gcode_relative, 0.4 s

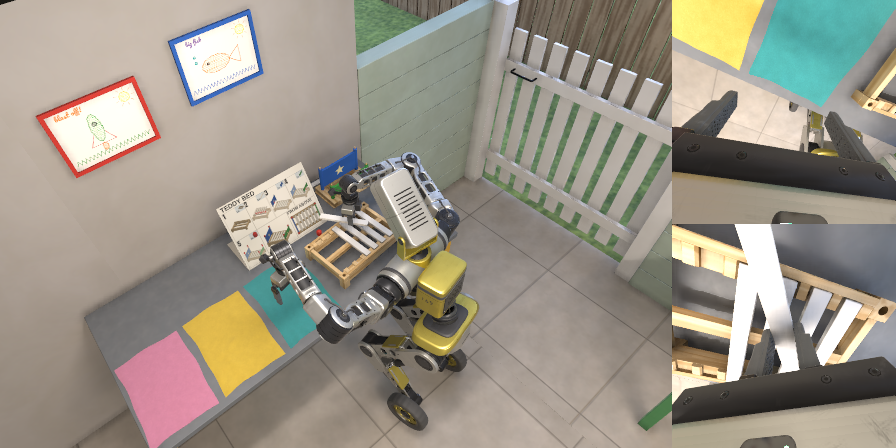R 411 -90 118, 0 -1 -100, 40 -92 0, 25. L 308 371 248, 0 0 -100, 0 -100 0, 110. Base. Camera -465 918 1606, 46 -48 -75, -77 -63 -7

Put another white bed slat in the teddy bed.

T1 G91 G1 X-32.8 Y54.2 Z0.2 A-0.1 B0.3 C-14.8 S19.4
